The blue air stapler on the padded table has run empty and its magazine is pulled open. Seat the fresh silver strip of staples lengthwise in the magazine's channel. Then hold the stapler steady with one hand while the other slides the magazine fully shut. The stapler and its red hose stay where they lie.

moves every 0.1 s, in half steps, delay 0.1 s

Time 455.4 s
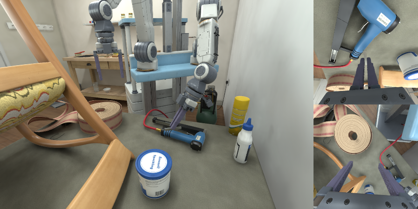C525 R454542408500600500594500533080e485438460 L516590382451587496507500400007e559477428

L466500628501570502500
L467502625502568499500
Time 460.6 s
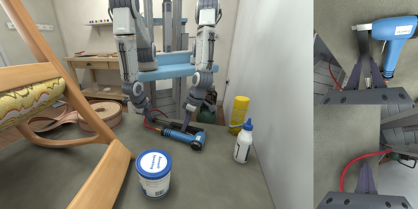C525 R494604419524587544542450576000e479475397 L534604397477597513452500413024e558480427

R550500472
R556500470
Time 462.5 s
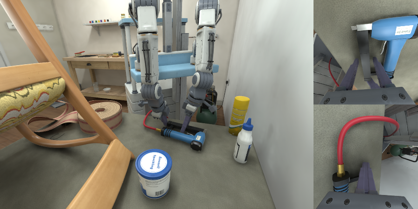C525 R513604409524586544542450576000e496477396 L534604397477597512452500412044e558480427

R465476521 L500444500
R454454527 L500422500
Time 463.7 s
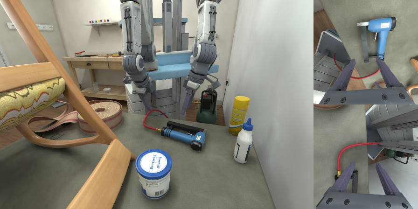C525 R497579417524587543542451576064e484455416 L534579397477597512452500412064e561464438

hold
hold
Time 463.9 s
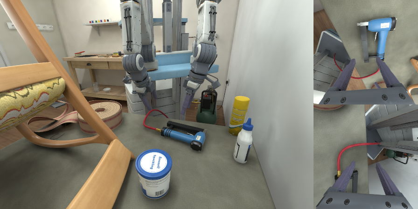C525 R497579418524587543542450576064e484455416 L534579397477597512452500412064e561464438

hold
hold
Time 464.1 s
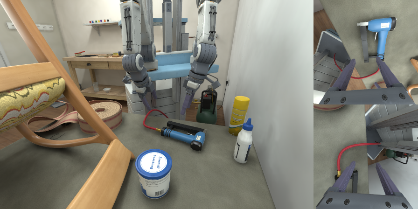C525 R497579418524587543542450576064e484455416 L534579397477597512452500413064e561464438

hold
hold
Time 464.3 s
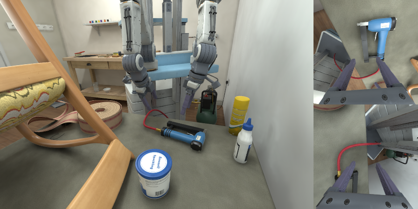C525 R497579418524587544542450576064e484455416 L534579397477597512452500413064e561464438

hold
hold
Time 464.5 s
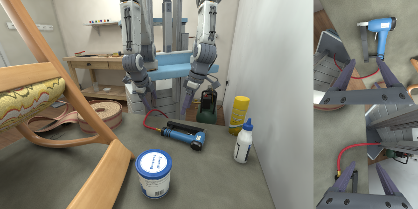C525 R497579418524587544542450576064e484455416 L534579397477597512452500413064e561464438

done
